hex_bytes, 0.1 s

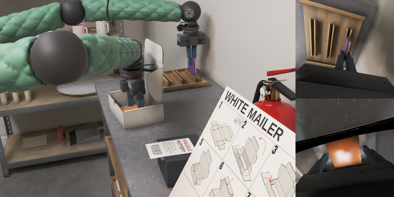R -78 511 1239, 0 100 0, 33 0 -94, 110. L 158 447 1590, 0 100 0, 98 0 22, 8. Base. Camera 1331, -3 36 93, 100 7 0

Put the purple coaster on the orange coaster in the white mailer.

7FF8077D78008008000128047FC7EE800800800FF8800800800
